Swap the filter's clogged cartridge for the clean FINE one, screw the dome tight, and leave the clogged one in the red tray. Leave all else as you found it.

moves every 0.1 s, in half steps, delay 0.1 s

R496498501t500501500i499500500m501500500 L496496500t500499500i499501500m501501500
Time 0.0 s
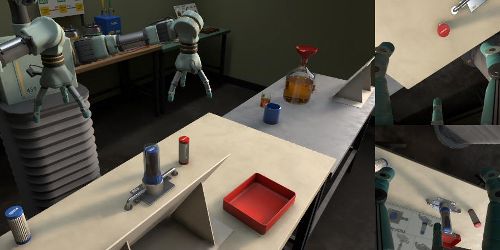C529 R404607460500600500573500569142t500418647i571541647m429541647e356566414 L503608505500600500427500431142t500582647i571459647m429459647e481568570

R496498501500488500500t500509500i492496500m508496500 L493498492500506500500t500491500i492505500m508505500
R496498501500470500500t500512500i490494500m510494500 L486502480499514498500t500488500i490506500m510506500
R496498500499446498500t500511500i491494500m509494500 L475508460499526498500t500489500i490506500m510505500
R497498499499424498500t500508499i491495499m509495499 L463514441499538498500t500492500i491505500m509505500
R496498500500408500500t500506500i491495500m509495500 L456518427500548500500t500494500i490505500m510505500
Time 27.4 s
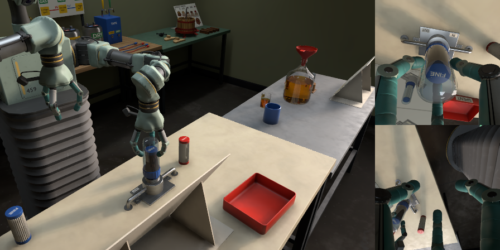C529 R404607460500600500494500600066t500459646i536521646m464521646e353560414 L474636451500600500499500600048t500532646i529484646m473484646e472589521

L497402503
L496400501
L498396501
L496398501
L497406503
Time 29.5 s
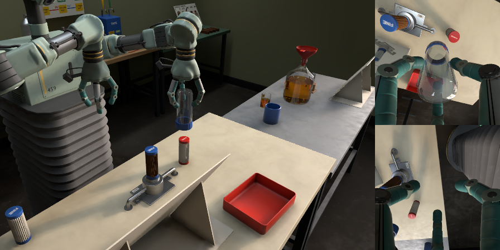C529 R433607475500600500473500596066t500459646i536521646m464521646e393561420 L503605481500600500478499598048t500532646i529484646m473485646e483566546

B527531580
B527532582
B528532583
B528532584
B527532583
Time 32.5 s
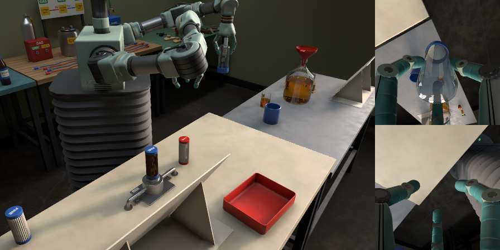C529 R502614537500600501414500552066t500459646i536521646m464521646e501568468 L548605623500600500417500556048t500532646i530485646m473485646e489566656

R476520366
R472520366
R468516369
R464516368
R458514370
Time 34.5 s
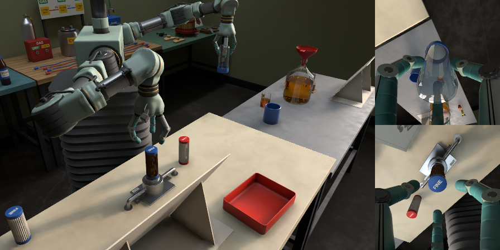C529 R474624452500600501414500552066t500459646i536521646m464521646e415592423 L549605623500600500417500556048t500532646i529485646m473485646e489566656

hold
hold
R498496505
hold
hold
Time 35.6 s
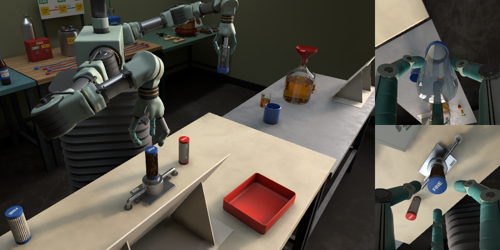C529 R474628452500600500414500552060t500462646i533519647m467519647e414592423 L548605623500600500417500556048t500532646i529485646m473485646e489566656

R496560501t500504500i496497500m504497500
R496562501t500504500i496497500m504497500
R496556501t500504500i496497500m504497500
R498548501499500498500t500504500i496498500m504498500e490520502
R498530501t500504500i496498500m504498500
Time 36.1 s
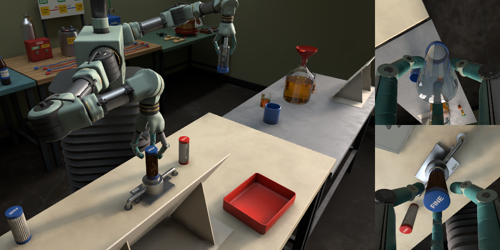C529 R473640452499600500414499552047t500468646i528516647m472516647e411596423 L548605623500600500417500556048t500532646i529485646m473485646e489566656

Rt500504500i496498500m504498500
Rt500504500i496498500m504498500
Rt500504500i496498500m504498500
Rt500501500i496498500m504498500
Rt500504499i494496498m506496498
Rt500515494i481489490m519489490
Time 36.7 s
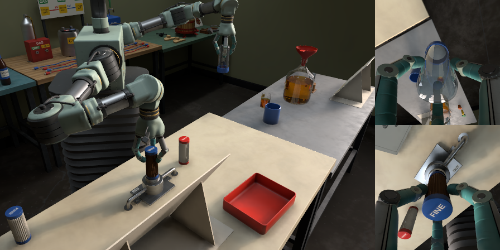C529 R474643452500600499414500552037t500473647i523513647m477513647e410598424 L548605623500600500417500556048t500532646i529485646m473485646e489566656

R496494501t500525488i470483481m530483481
R496470501t500527486i468482478m533482478
R499442503m532482479
R507410502
R523394500
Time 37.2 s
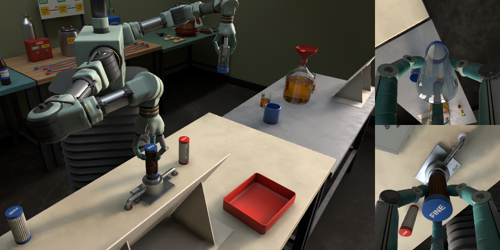C529 R473640452500600499415500552033t500475645i521512646m479512646e411596424 L548605623500600500417500556048t500532646i529485646m473485646e489566656

R558410496e586464491
R593440493
R621472492
R633488489
R636494488
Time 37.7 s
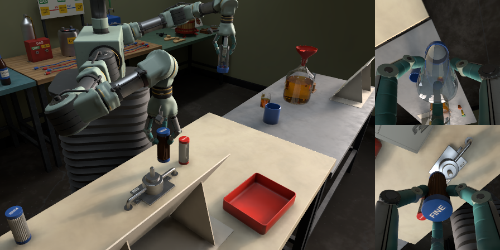C529 R487625450500600500414500552033t500475645i521513646m478512646e427590422 L548605623500600500417500556048t500532646i529485646m473485646e489566655

R636496488
R636496486
R635496484
R635496480e616484542
R635496478
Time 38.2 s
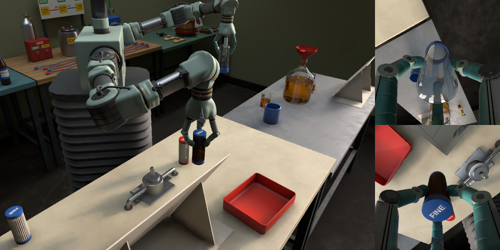C529 R515624447499600500415499552033t500475645i521513646m478512646e452587426 L548605623500600500417500556048t500532646i529485646m473485646e489566656

R632496470
R630496465i470481479m532482478
R623504459
R615512453
R593540457
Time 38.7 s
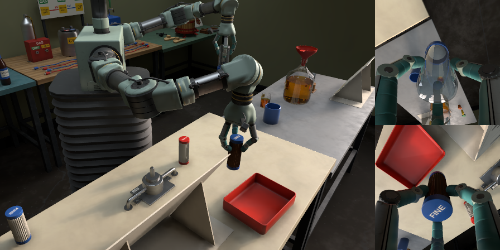C529 R543625441499600500414499552033t500475645i521512646m479512646e475583437 L548605623500600500417500556048t500532646i529485646m473485646e489566656

R568572466
R538586477
R517582487
R502554495
hold
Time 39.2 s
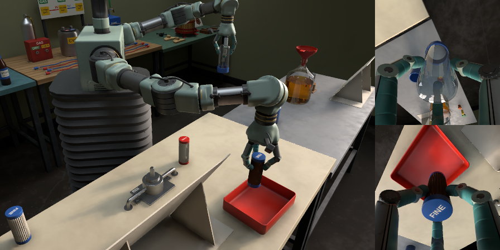C529 R557638435499600500414499552033t500475645i521512646m479512646e488587448 L549605623500600500417500556048t500532646i529485646m473485646e489566656

R496506501
hold
hold
hold
R496520501
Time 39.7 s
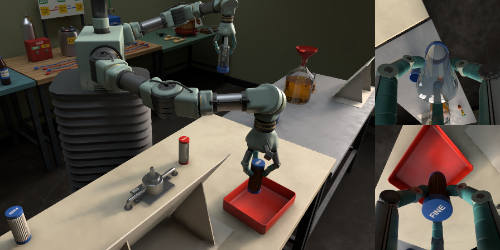C529 R557642434500600499414500552033t500475645i521512646m479512646e488589448 L548605623500600500417500556048t500532646i529485646m473485646e489566656

R496544501
R494568502
R497574503502500499500
R497566503
R497550503
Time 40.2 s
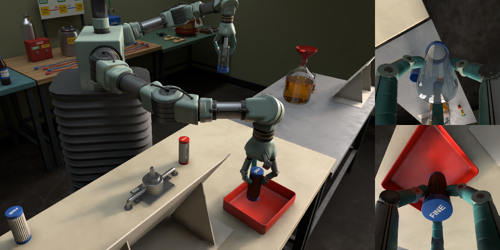C529 R557651434500600499414500552033t500475645i521512646m479512646e488594448 L548605623500600500417500556048t500532646i529485646m473485646e489566656

R496528501
hold
hold
hold
hold
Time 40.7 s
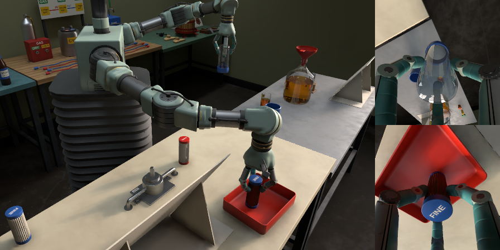C529 R558658434500600500414500552033t500475645i521512646m479512646e488597448 L548605623500600500417500556048t500532646i529485646m473485646e489566656

Rt500519492i476484486m525486486
Rt500507498i491494497m509495497
R494498502t500499500i501500500m499500500
Rt500498500i502501500m498501500 Lt501474489m530520481
Rt500497500i502501500m498501500
Rt500497500i503502500m497502500
Rt500487500i512507500m488507500
Ri512507500m488507500
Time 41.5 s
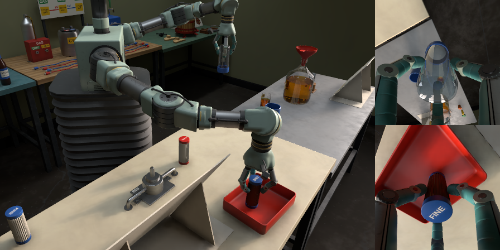C529 R557658434500600500415500552040t500471646i524514646m475514646e487598448 L549605623500600500417500556048t500532646i530485646m473485645e489566656

Rm491506500
Rt500496500
Rm499501500
hold
R497490503
R497464503
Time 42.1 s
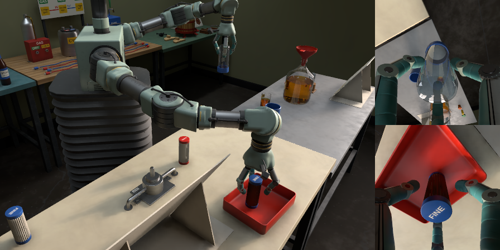C529 R557658434500600500415500552066t500459646i535521646m464521646e487597448 L548605623500600500417500556048t500532646i530485646m473485645e489566656

R495434504
R493398509
R486380520
R469398550
R451432582
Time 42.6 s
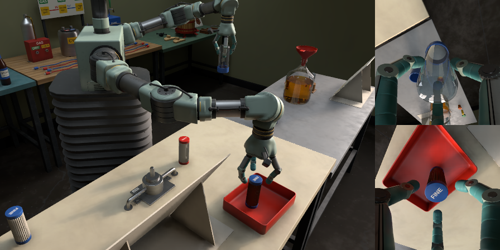C529 R557645435500600500415500552066t500459646i536521646m464521646e487591447 L548605623500600500417500556048t500532646i530485646m473485645e489566656

R427468602
R409486604
R386496585
R368496558
R354498526
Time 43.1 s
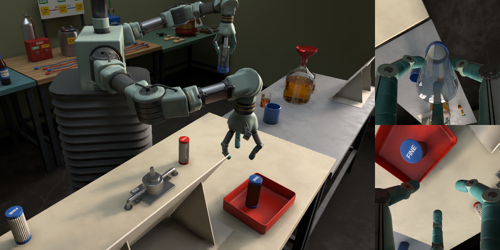C529 R543637453501600499414501552066t500459646i536521646m464521646e474589437 L548605623500600500417500556048t500532646i530485646m473485645e489566656

R349498502
R348498486
R350498475
R351498468
R356498462
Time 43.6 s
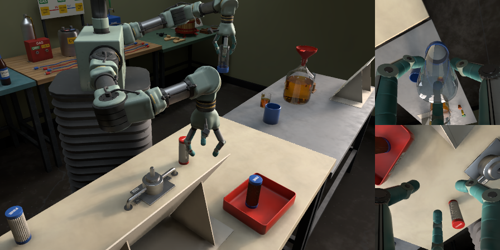C529 R514637454501600500414501552066t500459646i536521646m464521646e449589426 L548605623500600500417500556048t500532646i530485646m473485645e489566656

R374496466
R398496472
R434496484
R465498492
hold
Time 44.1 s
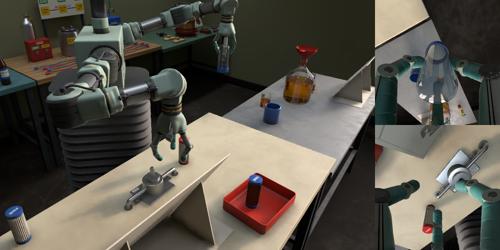C529 R490637447500600500415500552066t500459646i536521646m464521646e424585422 L548604623500600500417500556048t500532646i530485646m473485645e489566656

Lt501473488m529519482
hold
hold
hold
hold
B499498495
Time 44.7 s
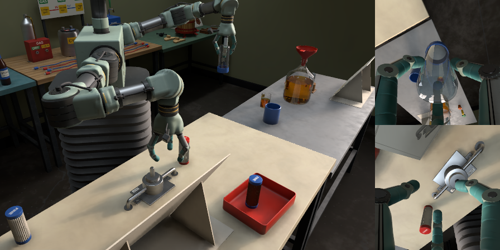C529 R488637446500600500415500552066t500459646i536521646m464521646e422585422 L548605623500600500417500556048t500532646i530485646m473485645e489566656

B498495485
B497491471
B496488458
B494484446
B492481437
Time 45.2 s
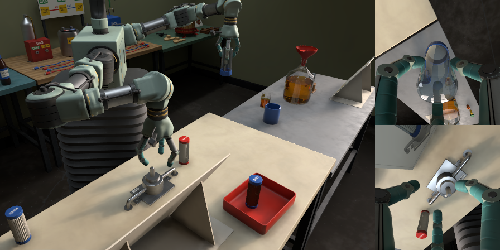C529 R479637438500600500419500558066t500459646i536521646m464521646e411585418 L552605609500600500421500562048t500532646i530485646m473485645e495566646

B491479430
B491478424
B490477421
B490476421
B490477424
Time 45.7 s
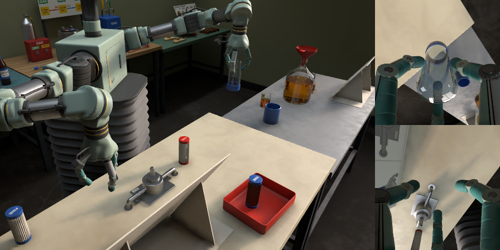C529 R440637412500600500436500577066t500459646i536521646m464521646e369585411 L554605558500600500440500580048t500532646i530485646m473485645e509566609

B491479428
B492481435
B494483444
B495486455
B496490468
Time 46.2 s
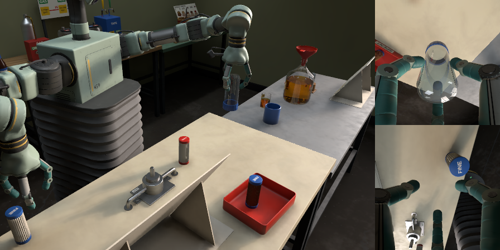C529 R397637397500600500457500590066t500459646i536521646m464521646e329585414 L544604511500600500462499592048t500532646i530485646m473485645e513566572

B498494481
hold
hold
hold
hold
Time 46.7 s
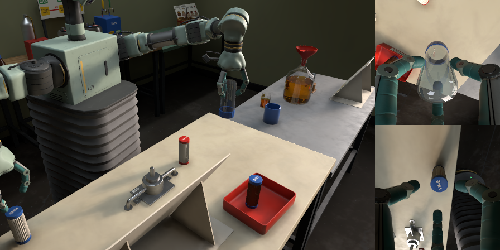C529 R386637395500600500463500593066t500459646i536521646m464521646e319585416 L540605499500600500468500595048t500532646i530485646m473485645e513566562

hold
R494518507t500502500i498499500m502499500 L496496501
R493538511t500504500i496498500m504498500
R495556515
R496564512t500504500i496498500m504497500 Lt501474489i467521481m528519483
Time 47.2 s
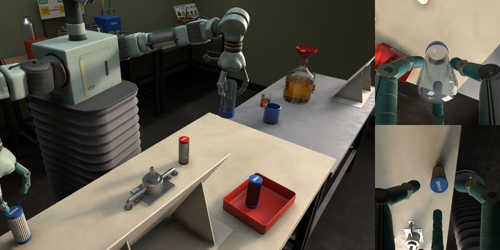C529 R386640396500600500463500593063t500460646i534520646m466520646e318585416 L540605499500600500468500595048t500532646i530485646m473485645e513566562

R496568508t500504500i496498500m504497500
R498570505i496498500m504497500
R499566503t500504500i497498500m504498500 Lt501473488
R499558503t500504500i497498500m504498500
R499536503i497498500m504498500
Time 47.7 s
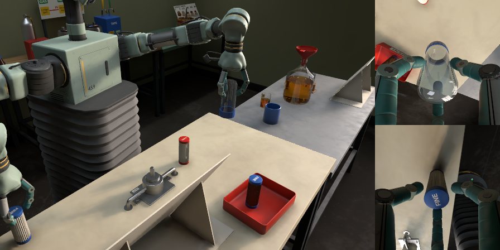C529 R385654397500600500463500593051t500466646i529517646m471516646e318586416 L540605500500600500467500595048t500532646i529485646m473485645e513566562

Rt500504500i497498500m504498500
Ri497498500m504498500
R499498503t500503500i497498500m504498500
Rt500503500i497498500m504498500
Rt500503500i497498500m504498500
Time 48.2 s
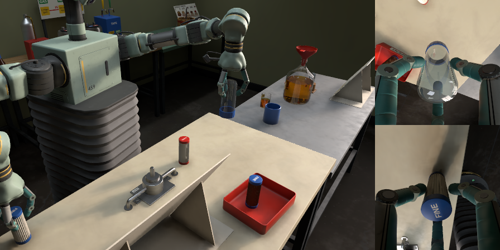C529 R385659397500600500463500593040t500471646i525514646m477514646e318586416 L540605500500600500467500595048t500532646i529485646m473485645e513566562

Rt500501501i497498501m499500500
Rt500499500i500499500m501499499
Rt500510496i488493494m514491493
R499492503t500520491i476486486m526485485
R499470503i477487487m525486486
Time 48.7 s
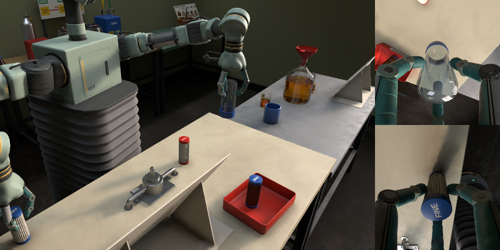C529 R385659397500600500463500593036t500472646i522513646m478513646e318586416 L540605500500600500467500595048t500532646i529485646m473485645e513566562

R499442503i478488488m523487487e498504501
R499408503
R501382504
R500366504
R507364508t500521491i475486486m526485485
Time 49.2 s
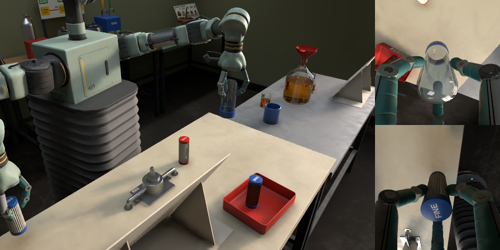C529 R385647396500600500463500593033t500474646i521512645m480512646e317586417 L540605500500600500467500595048t500532646i529485646m473485645e513566562

R532384524t500523489i472485483m528483482
R563412543t500526487i469483480m531481479
R591448560
R607474569
R615490575t500523489i472484483m529483482
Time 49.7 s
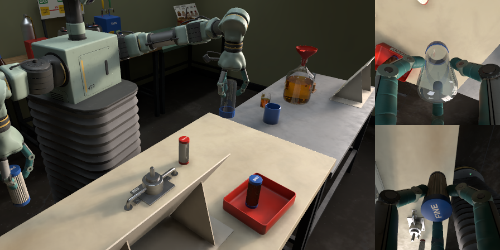C529 R393625402500600500463500593033t500474645i521512645m480512645e326584411 L540605500500600500467500595048t500532646i529485646m473485645e513566562

R616496577t500518493i478488489m522486488
R618496578
R616496578t500518492i478488488
R618496578
R618496578
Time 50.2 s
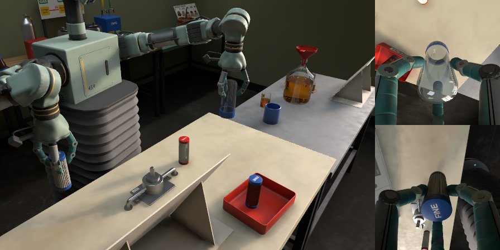C529 R417625416500600500463500593033t500474646i521512646m479512646e354589399 L540605500500600500467500595048t500532646i529485646m473485645e513566562

R618496578e660504490 Le497500492
R616498577e656494502
R616496577
R616496577e647490522 Le497498492
R616496578e644486532
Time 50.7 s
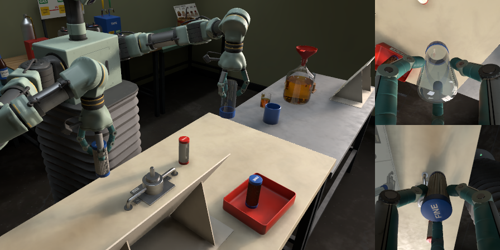C529 R442625431500600500463500593033t500474646i521512646m479512646e386590397 L540605500500600500467500595048t500532646i529485646m473485645e513566562

R616498578
R616502577 L497496503
R610510572
R585524556i479487488
R557532539t500519491i477486487m525486486
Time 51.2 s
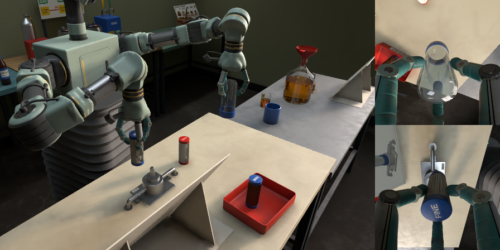C529 R466625447499600500463500593033t500474646i521513646m479512646e414588405 L540605500500600500467500595048t500532646i529485646m473485645e513565562

R527528520t500522489i474484484m528484483
R510516509t500518492i478487488m523486487
hold
hold
hold
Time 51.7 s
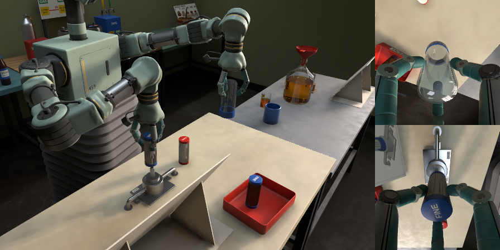C529 R473630451500600500463500593033t500474645i521512646m480512646e422591408 L540605500500600500467500595048t500532646i529485646m473485645e513565562

R501510504
R501524504
R501536504
R500540504
R499542503
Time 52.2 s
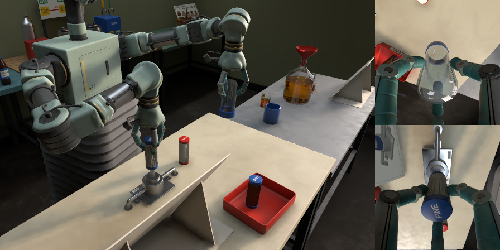C529 R474634452500600500463500593033t500474646i521512646m480512646e422593409 L540605500500600500467500595048t500532646i529485646m473485645e513565562

R497542503
R496540501
R496536501
R496526501
hold
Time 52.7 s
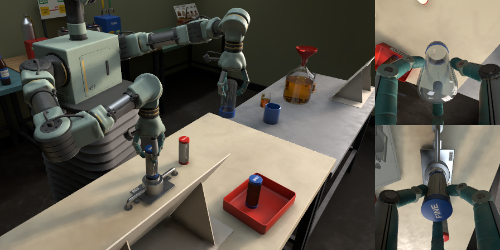C529 R474643452500600500463500593033t500474646i521512646m480512646e421599409 L540605500500600500467500595048t500532646i529485646m473485645e513565562

hold
Rt500520490i475486485m525484485 Lt501474489i467522481m528518484
Rt500523488i472484482m528482482 Lt501474489
Rt500526487i469482480m531481479 Lt501473488
Rt500513495i483490492m517490492
R499500503t500499500i500500501m501500500
R499498503t500498500i501501500m499501500
Rt500497500i502501500m498501500
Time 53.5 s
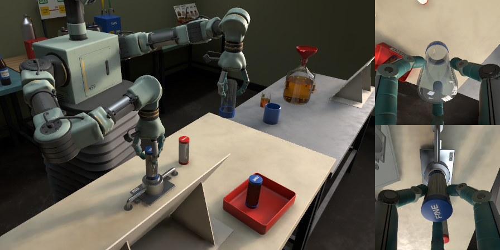C529 R474644452500600500463500593035t500473646i522513646m479513646e421600409 L540605500500600500467500595048t500532646i530485646m473485645e513565562

R498482501t500497500i503502500m497502500 L485498493499502498500
R498454501t500492500i508504500m491505500 L464496477499508498500
R496418501t500484501i515509500m484509500 L433496459500514500500
R491388499t500477501i521512500m479512500 L407496439500520500500
R472384487t500478501i521512501m479512501 L389498426500524500500
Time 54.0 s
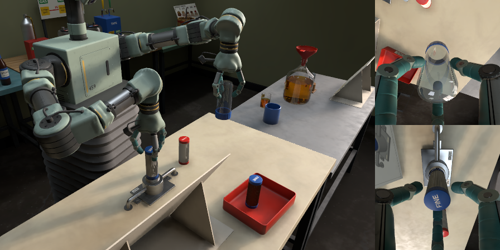C529 R474636452500600500463500593060t500461646i533519646m467519646e421596408 L534605495500600500472500596048t500532646i530485646m473485645e512565561

R437406468i514508500m486508500 L382498418500526500500e477512427
R405438450 L380498417500526500500
R383466437 L378498417500526500500
R374482431 L378496417498526501500
R372488430m499500500e359504458 L380496417499526503500
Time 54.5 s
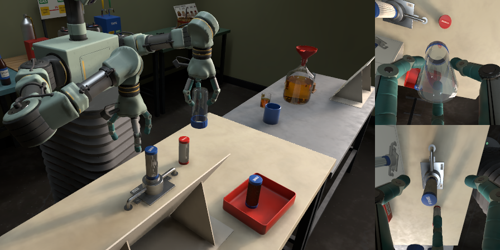C529 R459621443501600500463500593099t500442647i550529646m450529647e410585403 L511605479501600500490500599048t500532646i530485646m473485645e508566547

R372492432 L380496419499526503500
R372492432 L381496420500526500500
R374492431 L383496420500526500500
R375490433 L383498420500526500500
R384492441 L395506430498524501500t501473488i466521480m527518484
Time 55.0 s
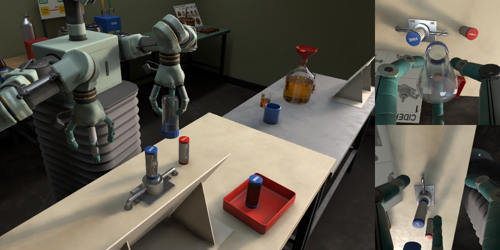C529 R433620428501600500463500593099t500442647i550529646m450529647e379585396 L487605461500600501508499600048t500532646i530485646m473485645e497566530

R404492453 L419518447498518501500t501473488
R432494467 L448522468498512501500
hold
hold
L499500503
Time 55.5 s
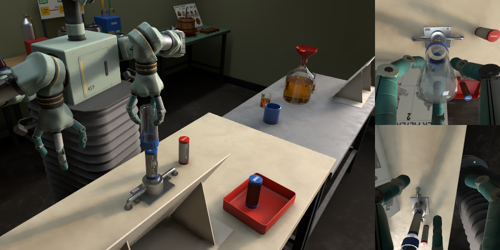C529 R417619420500600500463500593099t500442647i550529646m450529647e356585398 L473608451500600500519500598048t500532646i529485646m473485645e488567518

hold
hold
hold
hold
L500496506
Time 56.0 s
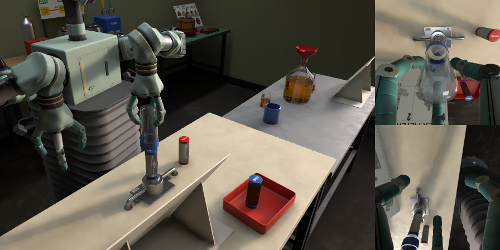C529 R417619419500600500463500593099t500442647i550529646m450529647e355585398 L473608451500600500519500598048t500532646i529485646m473485645e488567518

hold
hold
L500498504
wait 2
L500510504499500498500
L501524504
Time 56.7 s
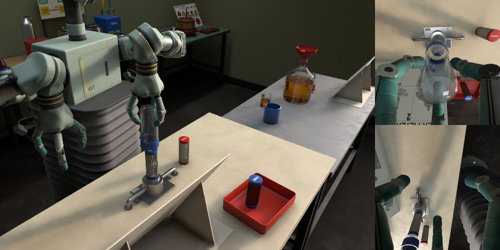C529 R417619420500600500463500593099t500442647i550529646m450529647e355585398 L473608451500600500519500598048t500532646i529485646m473485645e488567518

L501538504
L501544504
L500556504
L500570504
L500584504
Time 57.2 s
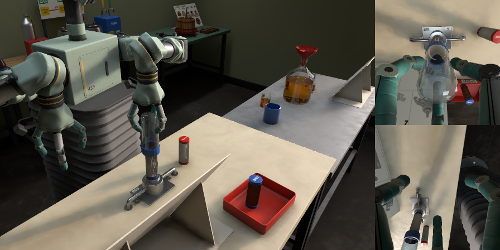C529 R417619420500600500463500593099t500442647i550529646m450529647e355585398 L474616452500600500519500598048t500532646i529485646m473485645e490573519

L500590504e510578498
Re502502499 L499592503
L499586503
L499574503
L500554504500504500500
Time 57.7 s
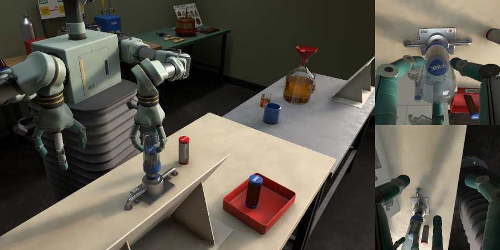C529 R417619420500600500463500593099t500442647i550529646m450529647e355585398 L474634452500600500519500598048t500532646i529485646m473485645e492588519

L500530504500524500500
L500514504500550500500
L499502503500586500500t501474489i467522481
L499502503500616500500t501474489i468523481
L499502503500636500500
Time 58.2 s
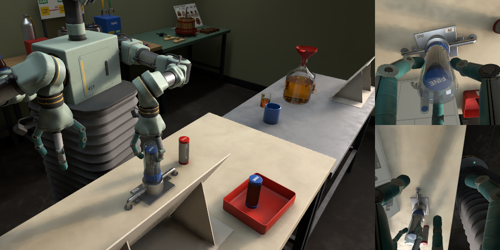C529 R417619420500600500463500593099t500442647i550529646m450529647e355585398 L474641452501600500540500591048t500532646i528484646m472485645e492592519

L499502503500644500500
L500502504502648499500
L500502504502648499500t501473489m527517485
L500502504500648500500t501473489
L500502504500648500500t501474489
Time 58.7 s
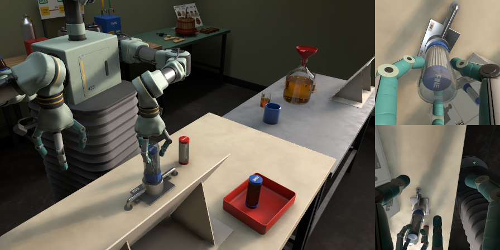C529 R417619420500600500463500593099t500442647i550529646m450529647e355585398 L474641452501600500599499517048t500532646i529485646m472486645e493585519

L500502504500648500500t501473489
L501502504502650499500t501473489e495486498
L501502504502650499500t501473488i468523481m528516485
L501502502502648499500
L501502502500648500500
